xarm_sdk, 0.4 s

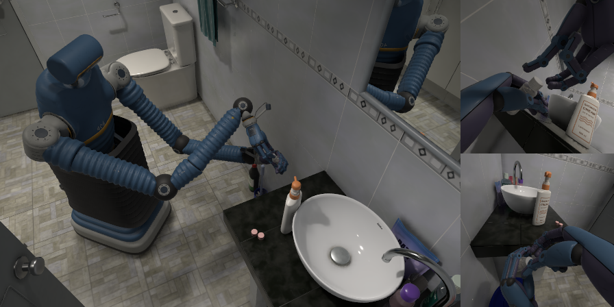R 924 134 833, 57 8 -82, 27 -96 9, 38, tips 15 15 144, 24 68 142, 7 68 142, -9 31 70. L 969 86 784, 49 -86 16, -69 -50 -52, 0, tips 14 -37 145, 22 -48 141, 5 -45 141, -10 -46 137. Camera 1136 -853 1867, -27 64 -72, 94 35 -3
right.set_servo_cartesian([924.2, 134.1, 833.2, 173.9, -34.4, 19.0])
right.set_gripper_position(281)
right.move_thumb(14.9, 14.7, 144.3)
right.move_index(23.9, 68.3, 141.9)
right.move_middle(6.6, 67.9, 142.1)
right.move_ring(-8.8, 31.3, 70.2)
left.set_servo_cartesian([968.9, 86.1, 784.3, -72.8, -56.9, -164.7])
left.set_gripper_position(0)
left.move_thumb(14.4, -37.4, 144.7)
left.move_index(22.3, -48.3, 140.7)
left.move_middle(5.3, -44.9, 141.2)
left.move_ring(-10.5, -46.4, 136.9)

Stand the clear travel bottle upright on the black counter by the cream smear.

right.set_servo_cartesian([901.1, 107.1, 885.8, 165.8, -32.3, 32.8])
right.move_index(23.8, 68.6, 141.9)
right.move_middle(6.6, 68.2, 142.3)
right.move_ring(-8.8, 31.3, 70.3)
left.set_servo_cartesian([968.9, 86.1, 783.8, -72.9, -56.9, -164.6])
left.move_thumb(15.7, -55.3, 141.5)
left.move_index(20.6, -39.6, 137.5)
left.move_middle(6.0, -41.2, 138.9)
left.move_ring(-10.4, -44.7, 136.3)
